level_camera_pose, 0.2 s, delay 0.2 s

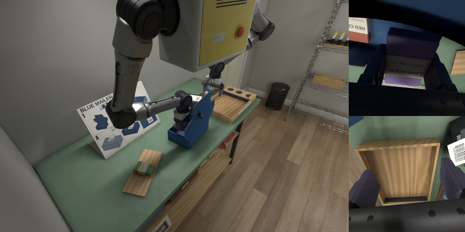R 237 570 1017, 0 100 0, -82 0 58, 94. L 36 653 785, 0 100 0, -56 -1 -83, 56. Base. Camera 768, -1 60 80, 100 1 0
R559642504500600500418500558094 L509663446500600500444499417056 B500500500

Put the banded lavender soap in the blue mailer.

L512663451500600500443499418052
